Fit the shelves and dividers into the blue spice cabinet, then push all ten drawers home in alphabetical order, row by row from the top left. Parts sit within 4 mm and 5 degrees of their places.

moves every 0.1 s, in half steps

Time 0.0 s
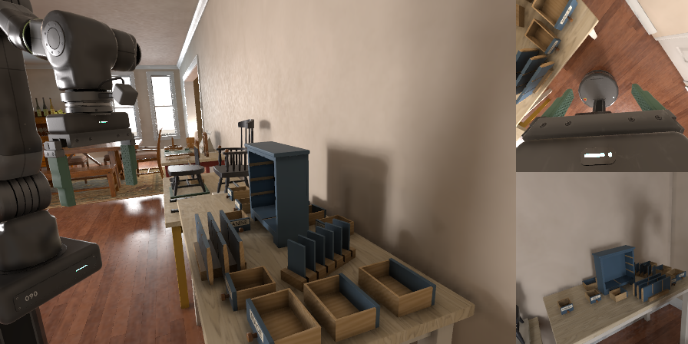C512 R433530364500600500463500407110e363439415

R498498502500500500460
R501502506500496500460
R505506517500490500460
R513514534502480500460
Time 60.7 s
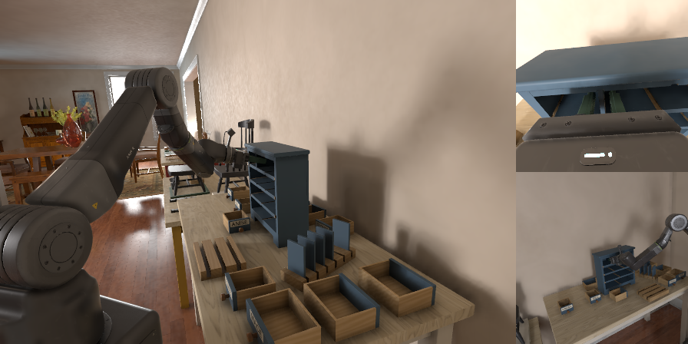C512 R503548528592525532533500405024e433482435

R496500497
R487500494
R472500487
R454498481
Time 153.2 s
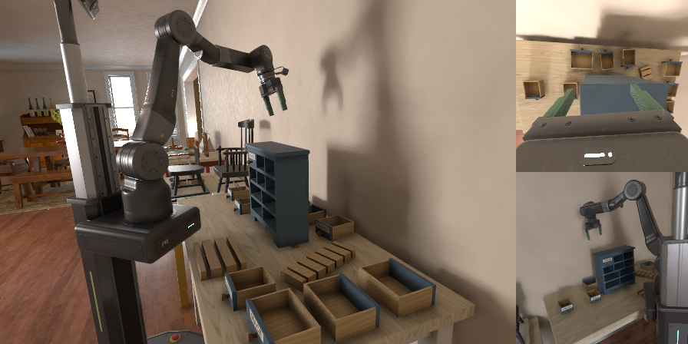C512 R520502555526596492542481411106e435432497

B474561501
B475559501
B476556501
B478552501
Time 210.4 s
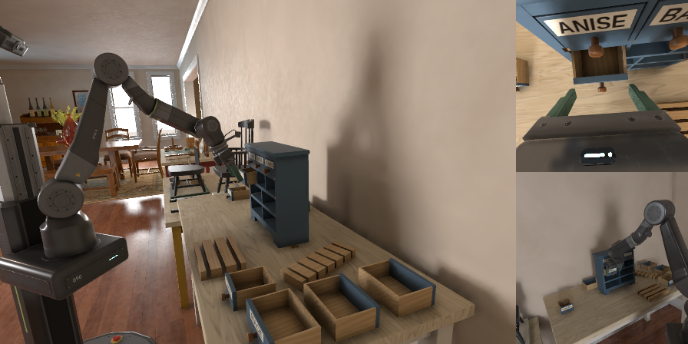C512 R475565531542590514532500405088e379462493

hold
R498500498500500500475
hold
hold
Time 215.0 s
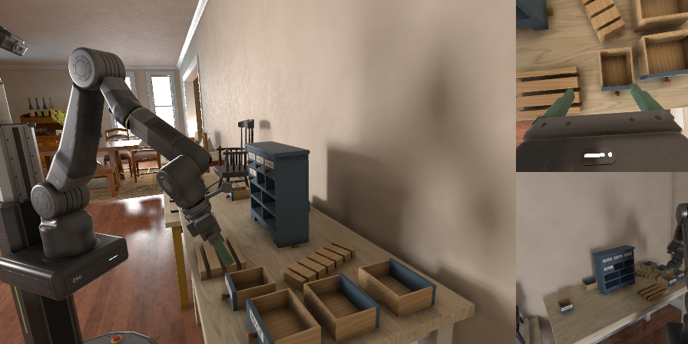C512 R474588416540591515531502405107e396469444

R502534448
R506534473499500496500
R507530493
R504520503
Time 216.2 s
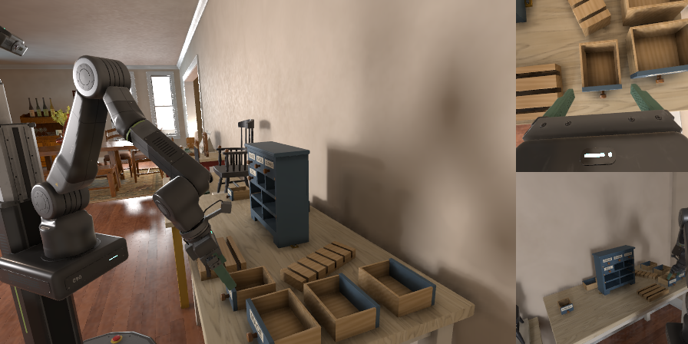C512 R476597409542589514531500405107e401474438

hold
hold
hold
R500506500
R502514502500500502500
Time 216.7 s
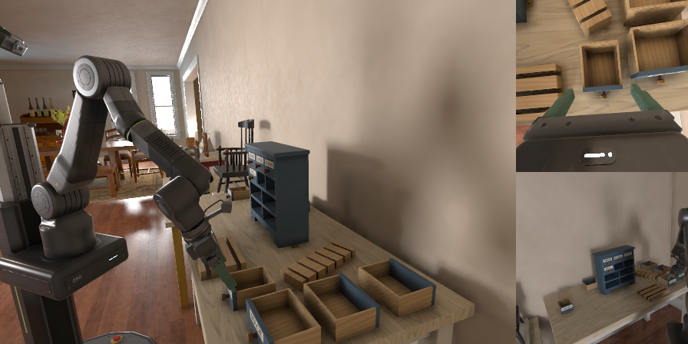C512 R476597409542589514531500405107e402475438

R503528505
R507540505
R512546504
R511544506
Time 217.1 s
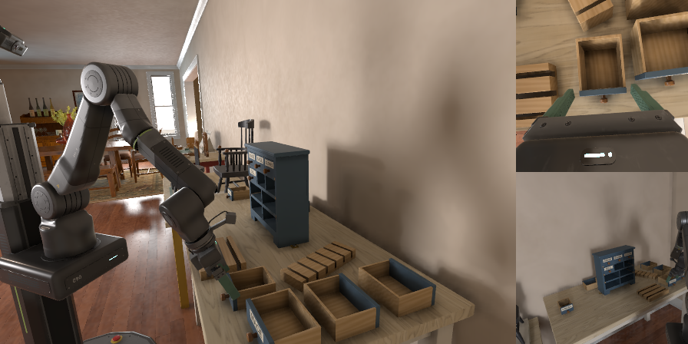C512 R478606410541590514531500405107e407479437

R507532505
R504518503
R500506500
hold
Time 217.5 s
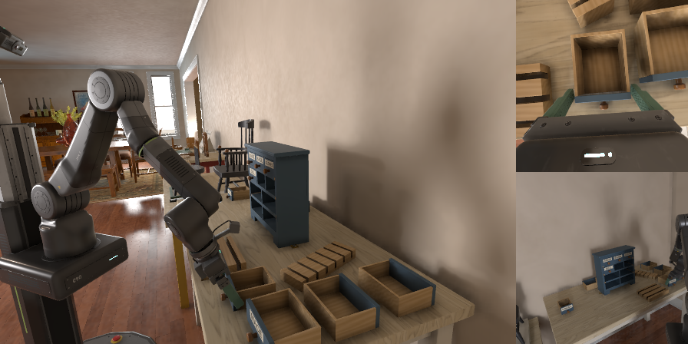C512 R479611411542590514531500405107e410482436

hold
R498498502500500500460
R500500502500500500460
R500500500500500500460
R500498500500500500460
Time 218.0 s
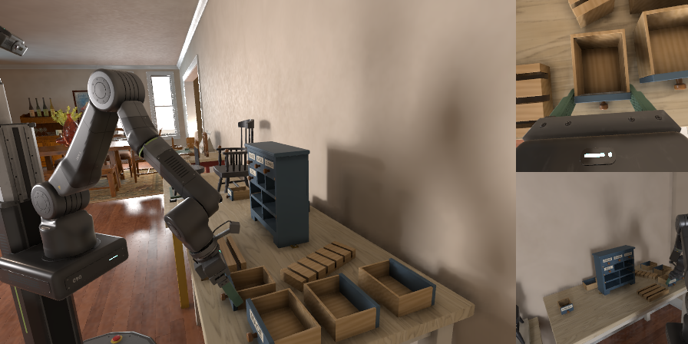C512 R479611411541590514531500405091e410483436

R498498500500500500490
R498498502500500500490
R498498502500500500490
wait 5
R498486500
R498472502
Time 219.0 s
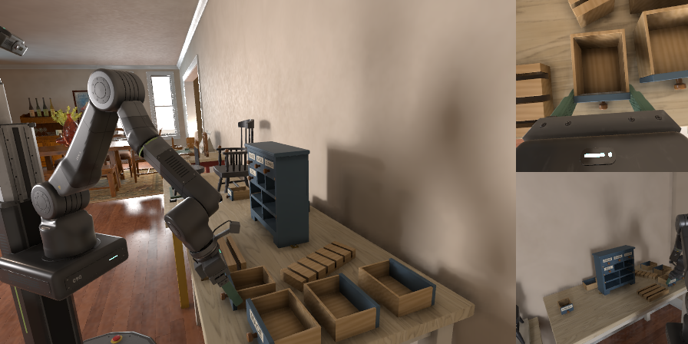C512 R479610411541590514531500405088e410482436

R497460508
R495454519
R493450545
R489450573
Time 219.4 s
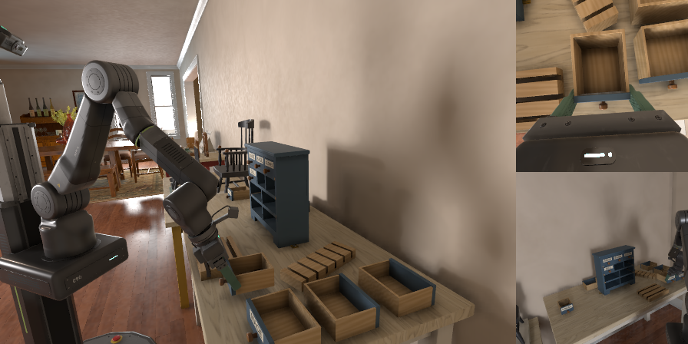C512 R478601415541590514531500405088e405476441

R483448598498498502500
R478444614
R477442622500496502500
R477444624
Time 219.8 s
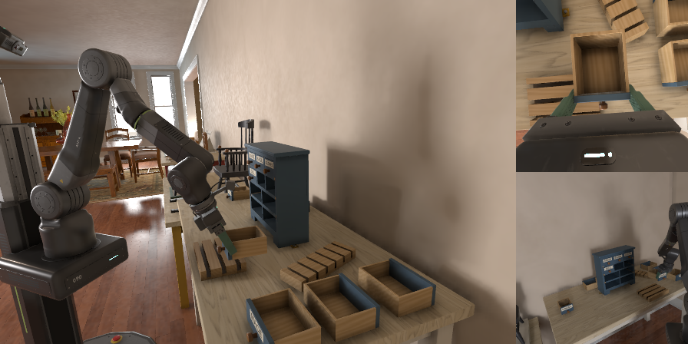C512 R474589438540591513532499405088e394466456

R477446624502494500500
R477446624502494500500
R479446624502494500500
R479446624500492498500
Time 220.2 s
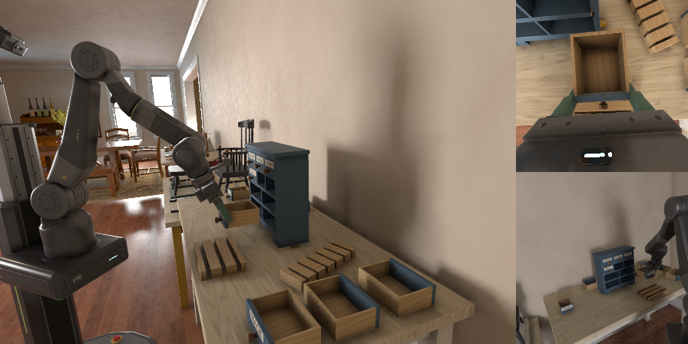C512 R470578465539591515536500407088e382459468

R479446624500492498500
R483448621502494498500
R491454608502496498500
R500462591502496498500
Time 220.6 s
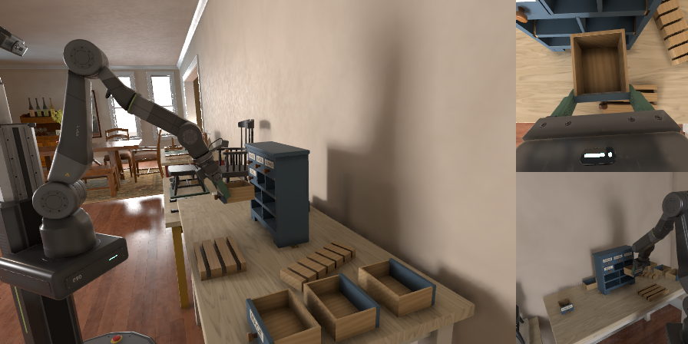C512 R466568491539590517540500408088e372456476

R516474567
R527484545500498498500
R529494525
R523498510
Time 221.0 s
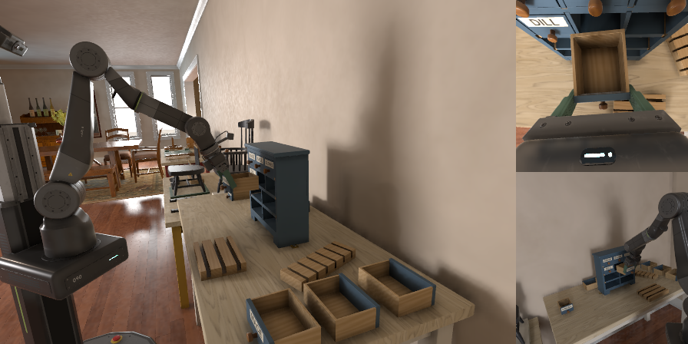C512 R471564502540590517541499409088e373457479

R512500500
hold
hold
hold
hold
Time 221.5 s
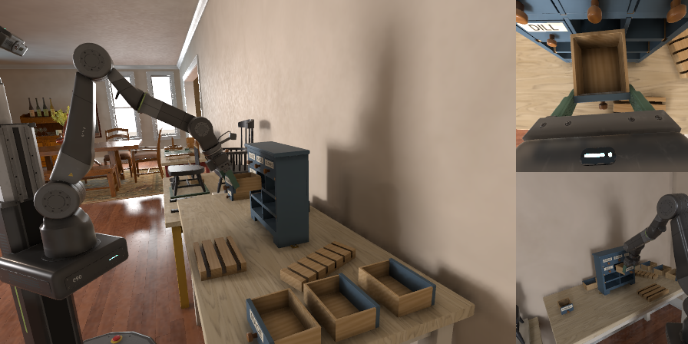C512 R473564502540590517541499409088e375457480

hold
hold
R498498498
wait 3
R500496498
R504496501
R506498503
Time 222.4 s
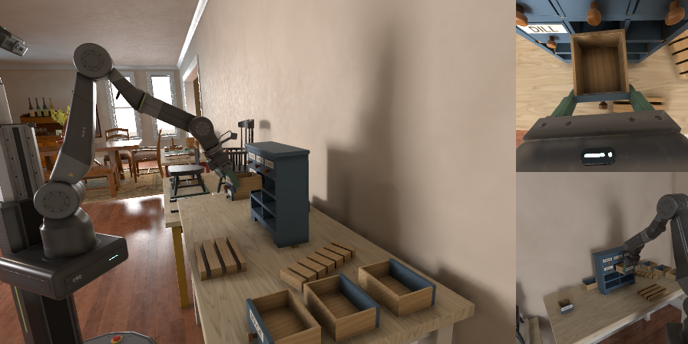C512 R474564502540590518541499409088e375458480

R508498503
R510498504
R510498504
R508498501
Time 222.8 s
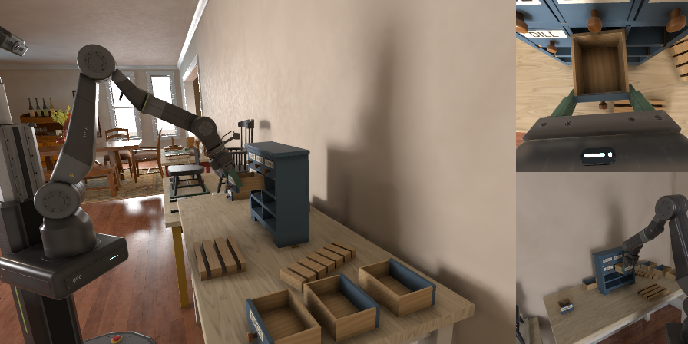C512 R476564503540590517541499409088e377458481

R509498497
R509498497
R508496499
R508496501
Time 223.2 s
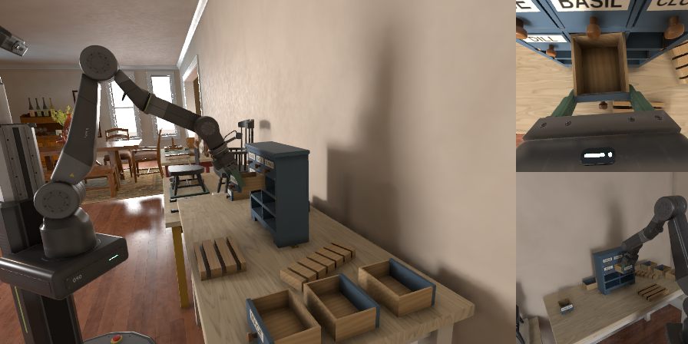C512 R478564503540590518542500409088e379459481

R508498501
R506500501
hold
hold
hold
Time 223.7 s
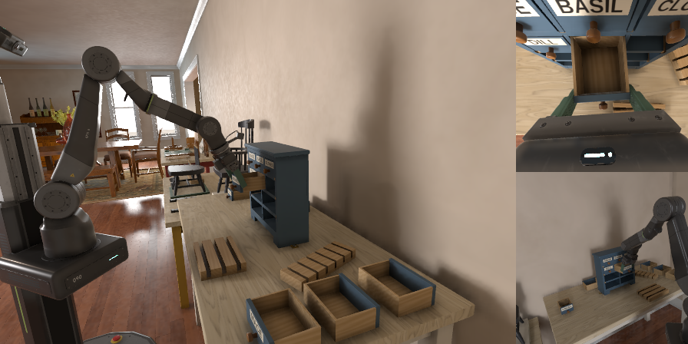C512 R479564504540590518542500409088e380460481

R504496503500504500500
R511496510500508500500
R522498518500512500500
R531500523500514500500
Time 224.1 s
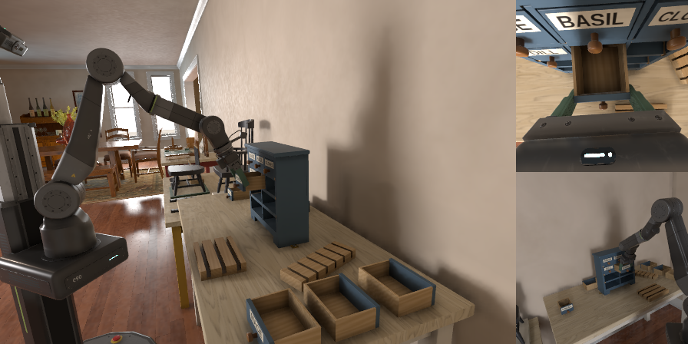C512 R483564507540590515536500407088e382461483

R541500523502510500500
R544498517
R545498513
R539498512
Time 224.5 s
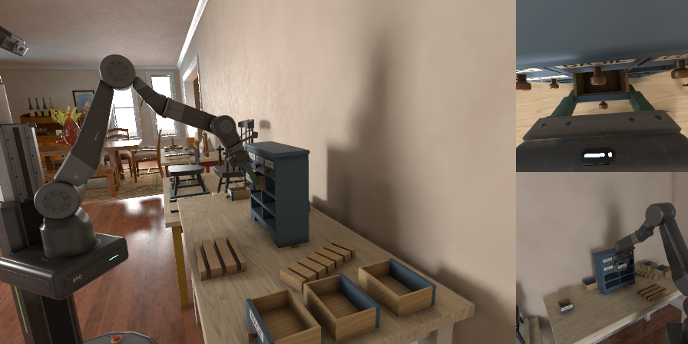C512 R493564511540590514533500406088e389465487

R529498511
R517498507
hold
hold
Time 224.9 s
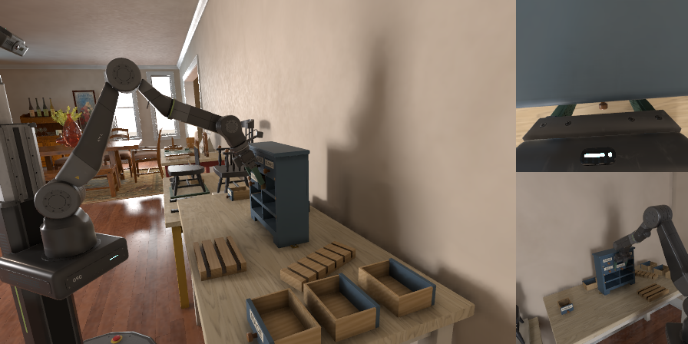C512 R496564512540590514533500406088e392467488

hold
hold
R498498498500500500512
hold
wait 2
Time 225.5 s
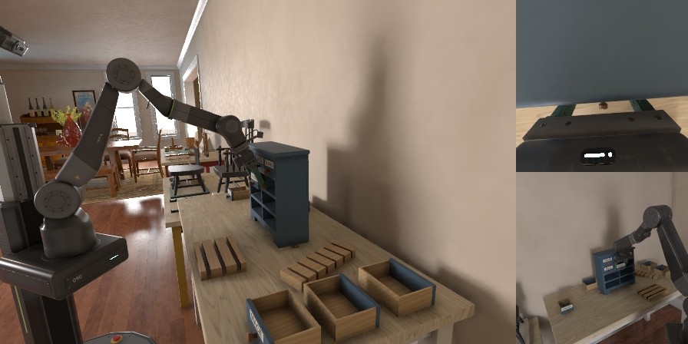C512 R496564512540590514533500406095e393467488

hold
hold
R494498499
R483498495
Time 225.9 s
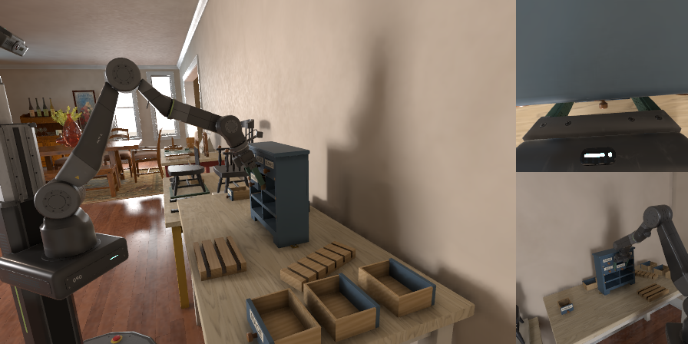C512 R496564512540590514533500406100e392467488

R471496489
R465496489
R467496489
R479498493
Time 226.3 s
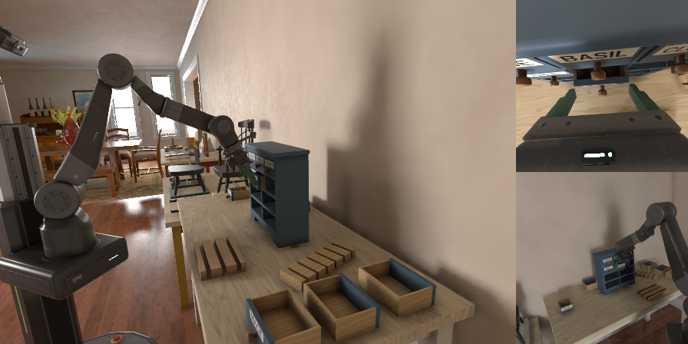C512 R489564510541590514533500406100e388464486

hold
hold
R498498500500500500460
R498498500500500500460
R498498498500500500460
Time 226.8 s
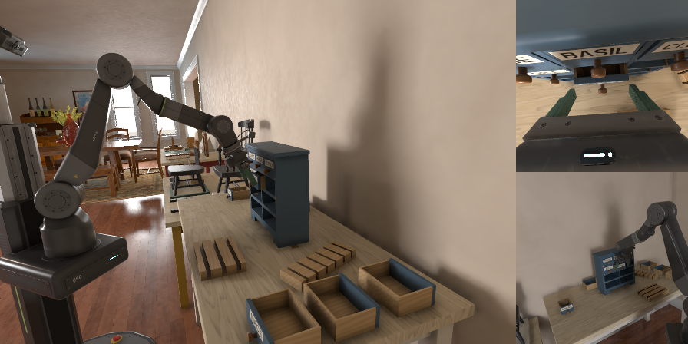C512 R489564510540590514533500406100e387464486

hold
R498498498500500500460
R496498499500500500479
hold
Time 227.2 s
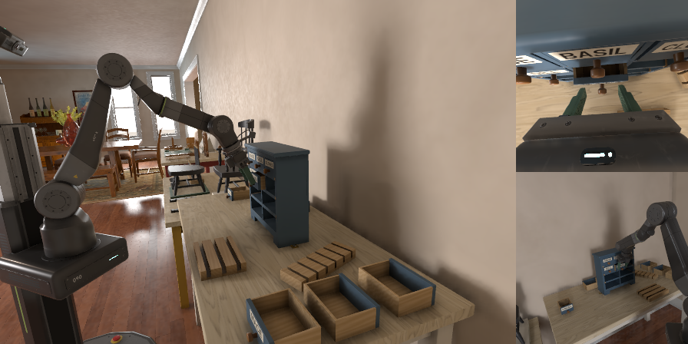C512 R489564510540590514533500406060e387464486

R498498500
hold
hold
hold
R508498501
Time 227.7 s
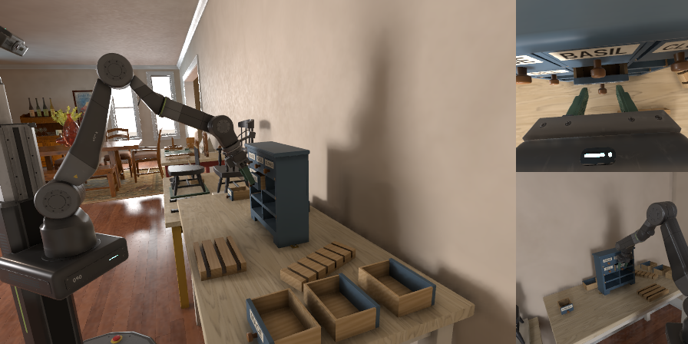C512 R489564510540590514533500406052e387464486

R517498505
R527500508
R531498511
R525498508
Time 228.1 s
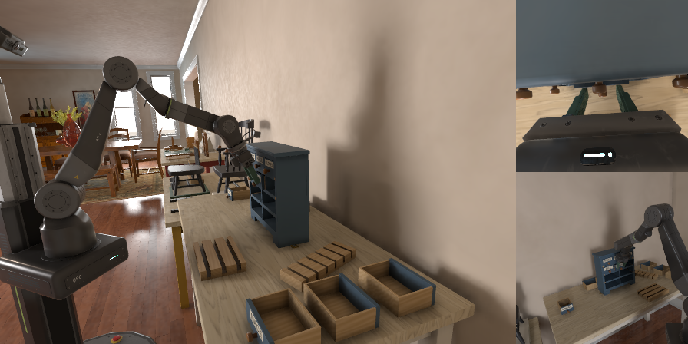C512 R494564511540590514533500406052e392466488

R516496504
R506498501
R500498500
hold
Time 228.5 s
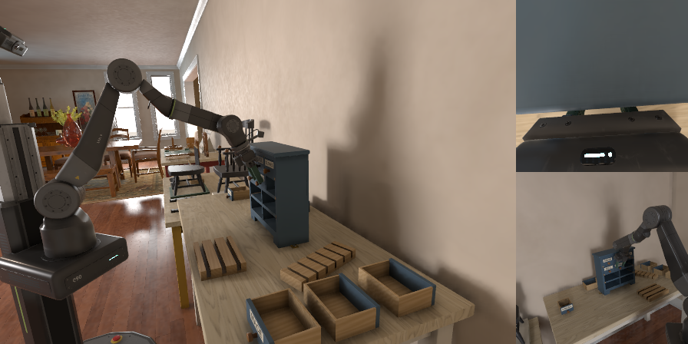C512 R497564512540591514533500406052e393467488

hold
R488494496
R477490492500500498540
R463488492500500498540
R456488499500502500540
